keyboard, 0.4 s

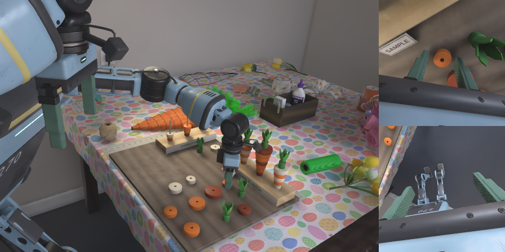R -174 249 479, 0 100 0, -12 0 -99, 110. L 163 667 902, -1 100 0, -10 -1 -100, 47. Base. Camera 704, 2 46 89, 100 -5 0

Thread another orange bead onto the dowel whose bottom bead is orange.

L> f5
